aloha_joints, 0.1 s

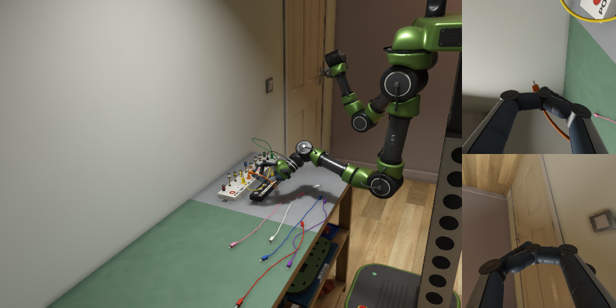R joints 15 29 125 -68 -111 -81, 539 -507 1213, 57 -63 -53, 78 62 9, 0, tips 0 -17 145, 12 -21 97, -12 20 147. L joints -11 -2 106 -51 -81 39, 595 316 969, 76 64 4, -21 31 -93, 0, tips 0 9 146, 12 21 97, -12 -11 144. Torso joints 615. Base. Camera -52 1500 1624, 50 -78 -39, -85 -52 -7
[-0.194, -0.039, 1.856, -0.885, -1.410, 0.681, 0.00, 0.000, 0.009, 0.146, 0.012, 0.021, 0.097, -0.012, -0.011, 0.144, 0.258, 0.508, 2.187, -1.190, -1.931, -1.410, 0.00, 0.000, -0.017, 0.145, 0.012, -0.021, 0.097, -0.012, 0.020, 0.147, 0.615, 0.000, 0.000, 0.000]

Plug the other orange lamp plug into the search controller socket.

[-0.219, -0.029, 1.877, -0.905, -1.461, 0.462, 0.00, 0.000, -0.002, 0.141, 0.012, 0.021, 0.098, -0.012, 0.006, 0.137, 0.258, 0.508, 2.187, -1.190, -1.931, -1.410, 0.00, 0.000, -0.017, 0.145, 0.012, -0.021, 0.097, -0.012, 0.019, 0.146, 0.615, 0.000, 0.000, 0.000]
